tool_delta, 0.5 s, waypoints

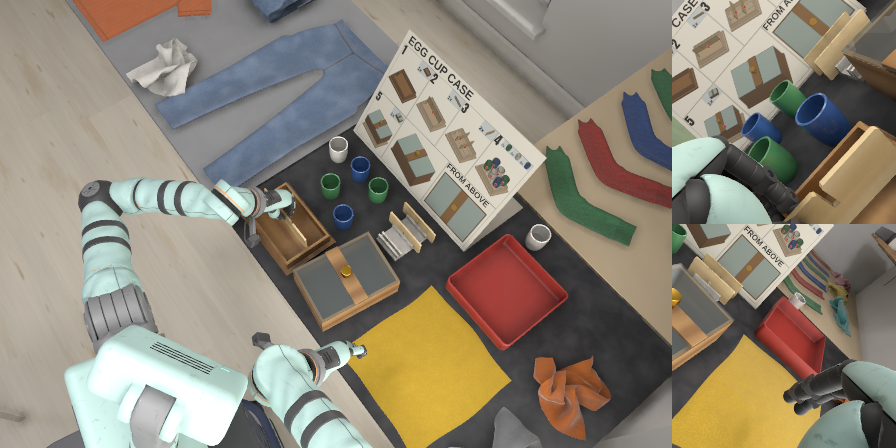R -9 1030 219, 0 100 0, 89 0 46, 81, tips 13 -10 103, 18 89 104, 3 90 105. L -119 1149 575, 7 100 6, -81 9 -58, 0, tips 13 -34 104, 18 -44 105, 2 -45 105. Base. Camera 1228, 0 90 43, 100 0 0

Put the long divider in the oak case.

R500500500500500500500 L499500507499501500500t504476488i499516492m501509495
